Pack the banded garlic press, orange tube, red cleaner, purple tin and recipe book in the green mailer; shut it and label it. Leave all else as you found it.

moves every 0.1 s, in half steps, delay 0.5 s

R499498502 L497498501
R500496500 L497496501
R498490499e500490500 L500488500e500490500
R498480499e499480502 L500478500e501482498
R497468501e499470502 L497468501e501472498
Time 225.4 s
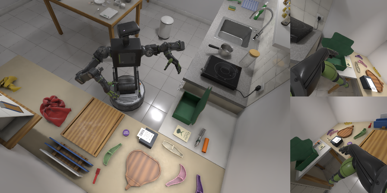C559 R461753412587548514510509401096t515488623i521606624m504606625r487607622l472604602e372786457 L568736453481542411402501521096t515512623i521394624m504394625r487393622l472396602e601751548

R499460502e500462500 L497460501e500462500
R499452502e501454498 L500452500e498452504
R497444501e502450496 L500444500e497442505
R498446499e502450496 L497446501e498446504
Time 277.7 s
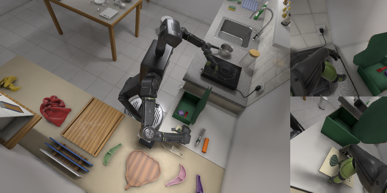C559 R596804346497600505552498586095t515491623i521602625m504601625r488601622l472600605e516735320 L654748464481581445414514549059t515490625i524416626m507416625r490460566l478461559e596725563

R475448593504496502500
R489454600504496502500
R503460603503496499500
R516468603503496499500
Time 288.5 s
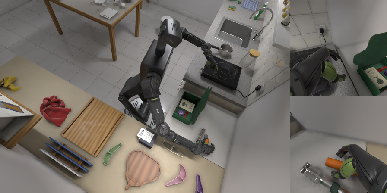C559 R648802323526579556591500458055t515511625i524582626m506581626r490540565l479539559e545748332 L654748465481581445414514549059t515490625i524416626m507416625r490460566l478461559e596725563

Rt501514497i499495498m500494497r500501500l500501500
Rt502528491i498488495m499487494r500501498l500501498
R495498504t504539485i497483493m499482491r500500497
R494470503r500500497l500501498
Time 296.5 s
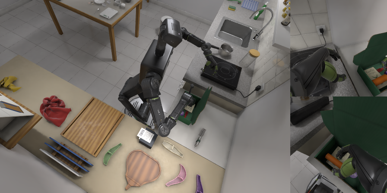C559 R606775408481580557594532487042t515518624i523575625m507576625r490540566l478539559e539744327 L654748465481581445414514549059t515490625i524416626m507416625r490460566l478461559e596725563

R441506409517476511500
R450508402514484507500
R459512397510492503500i500501500m500501500
R471514395505502498500
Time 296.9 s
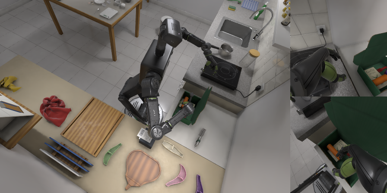C559 R596775396461569561591540513044t515517624i523576625m507576625r490540566l478539559e526736321 L654748465481581444414514549059t515490625i524416626m507416625r490460566l478461559e596725563

R488516392500510496500t500499500
R508516398496520491500
R525514407493528487500
R540512422490532484500
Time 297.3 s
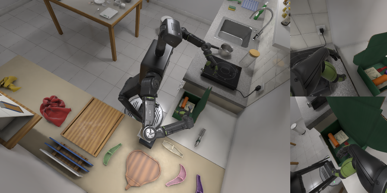C559 R585776378448560561585544529044t515517624i523576625m507577625r490540566l478539559e517731319 L654748465481581445414514549059t515490625i524416626m507416625r490460566l478461559e596725563

R551510436489532483500i500501500
R558508449489532483500
R562506458489534483500
R568504465487534482500e512502499
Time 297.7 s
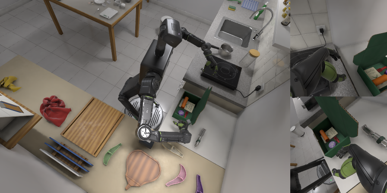C559 R583779356455561566589540523045t515517624i523577625m507577625r490540566l478539559e510726318 L654748464481581445414514549059t515490625i524416626m507416625r490460566l478461559e596725563

R569504471486534484500t500499500
R573504477486532484500
R575504481487532482500
R577502481487534482500
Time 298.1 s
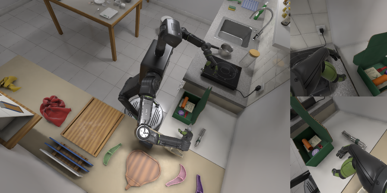C559 R597782340482570569596529496046t515516624i523578625m507578625r490540566l478539559e509727318 L654748464481581445414514549059t515490625i524416626m507416625r490460566l478461559e596725563

R576502483487534482500
R568502486488530485500
R553500489491522486500
R532498494494514490500
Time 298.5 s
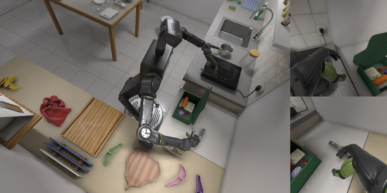C559 R611784334504576564595517473047t515516624i523578625m507578625r490540566l478539559e512728318 L654748464481581445414514549059t515490625i524416626m507416625r490460566l478461559e596725563

hold
R501498503
hold
hold
